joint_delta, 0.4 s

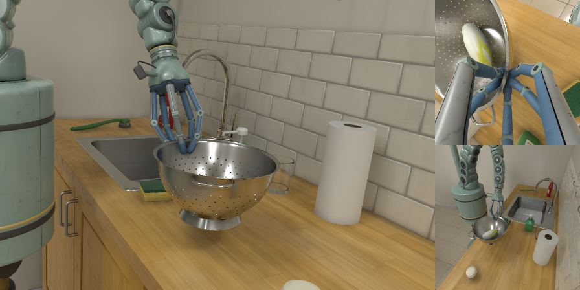R joints 57 9 -14 33 -9 5 -51, 124 -398 335, -29 -37 -88, 90 20 -38, 1, tips 0 -12 191, 6 -2 191, 0 0 189, -4 6 192, -11 -4 191. Torso joints 292. Camera -685 -638 571, 95 20 -25, 23 -97 10

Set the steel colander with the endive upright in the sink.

R486500493501508501511557t500532482i455515469m475465472r530458467l543516473
